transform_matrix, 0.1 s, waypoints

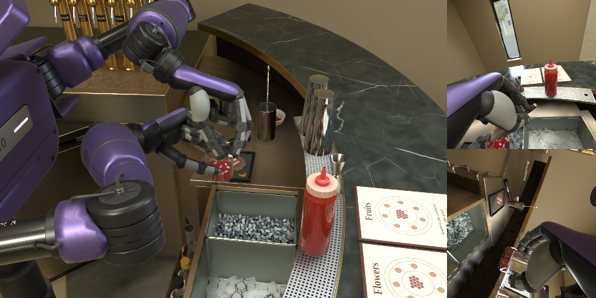R 590 291 1147, 93 -10 -36, 11 99 0, 74, tips 27 29 218, 42 129 219, 11 129 219, -18 75 98, -39 73 89. L 645 166 1275, 21 -35 -91, -93 -35 -8, 10, tips 26 -63 218, 42 -98 220, 11 -99 219, -17 -75 98, -39 -73 89. Camera 790 -718 1926, -14 80 -59, 99 15 -3
right matrix: -0.359 0.106 0.927 0.590 0.039 0.994 -0.098 0.291 -0.933 0.001 -0.361 1.147; gripper: 0.074; thumb: 0.027 0.029 0.218; index: 0.042 0.129 0.219; middle: 0.011 0.129 0.219; ring: -0.018 0.075 0.098; little: -0.039 0.073 0.089
left matrix: 0.295 -0.932 0.211 0.645 -0.866 -0.354 -0.353 0.166 0.404 -0.079 -0.912 1.275; gripper: 0.010; thumb: 0.026 -0.063 0.218; index: 0.042 -0.098 0.220; middle: 0.011 -0.099 0.219; ring: -0.017 -0.075 0.098; little: -0.039 -0.073 0.089

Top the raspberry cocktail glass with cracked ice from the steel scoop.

right matrix: -0.359 0.105 0.928 0.590 0.039 0.995 -0.097 0.290 -0.933 0.001 -0.361 1.147; gripper: 0.060; thumb: 0.028 0.060 0.212; index: 0.040 0.114 0.216; middle: 0.010 0.114 0.215; little: -0.038 0.072 0.090
left matrix: 0.255 -0.954 0.159 0.652 -0.922 -0.289 -0.258 0.180 0.292 -0.081 -0.953 1.283; gripper: 0.000; thumb: 0.030 -0.093 0.208; index: 0.038 -0.083 0.215; middle: 0.010 -0.085 0.213; ring: -0.018 -0.075 0.098; little: -0.038 -0.073 0.089
